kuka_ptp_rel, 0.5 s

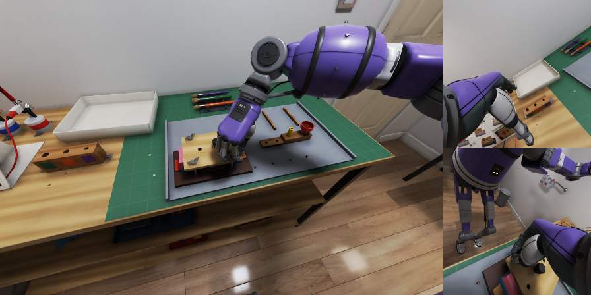R joints 125 50 -97 104 128 -75 -77, 421 -120 101, 0 0 -100, -56 83 0, 4, tips 15 38 125, 21 53 125, 4 61 126, -13 56 122. L joints 142 75 -73 106 87 -94 30, 477 353 328, 0 0 -100, -100 0 0, 96, tips 15 12 123, 21 -106 124, 4 -106 125, -13 -107 122. Torso joints 380. Base. Head -14 48. Camera 178 -19 417, 65 -16 -74, -24 -97 0

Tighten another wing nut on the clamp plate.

R: PTP_REL {A1 1.53, A2 6.69, A3 -2.70, A4 9.60, A5 -7.23, A6 15.05, A7 22.54}
R: GRIP(0.0)
R: SET_thumb({thumb_x 2.5, thumb_y 11.9, thumb_z -5.5})
R: SET_index({index_x -1.1, index_y -5.7, index_z -3.1})
R: SET_middle({middle_x 0.0, middle_y -2.6, middle_z -0.6})
R: SET_ring({ring_x 0.3, ring_y -4.6, ring_z -0.8})
L: PTP_REL {A1 -0.64, A2 0.45, A3 -0.35, A4 0.51, A5 -0.14, A6 0.69, A7 0.10}
SET_torso({t1 4.4})
